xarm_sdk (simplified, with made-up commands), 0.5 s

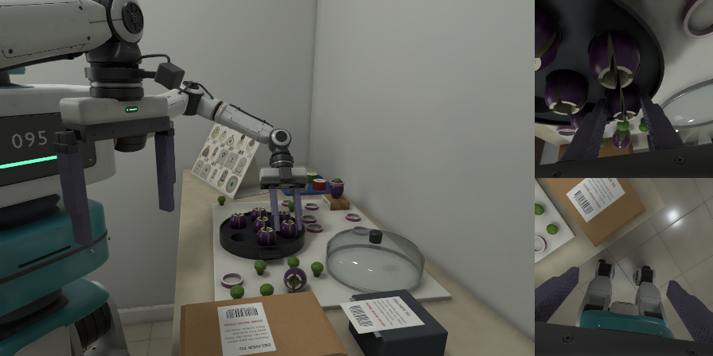R 302 41 257, 0 0 -100, 0 -100 0, 128. L 307 523 62, 40 -47 -79, 77 64 0, 48. Base. Camera 707 -259 455, -49 82 -28, 85 52 2
right.set_servo_cartesian([302.0, 41.0, 257.2, -180.0, 0.0, 0.0])
right.set_gripper_position(850)
left.set_servo_cartesian([307.0, 523.3, 62.3, 179.9, 38.2, 129.9])
left.set_gripper_position(318)
base.move(0.0, 0.0, 0.0)

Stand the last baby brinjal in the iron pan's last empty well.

right.set_servo_cartesian([301.9, 40.9, 257.2, -180.0, 0.0, 0.0])
left.set_servo_cartesian([306.4, 523.2, 59.9, 179.7, 38.4, 129.8])
left.set_gripper_position(417)
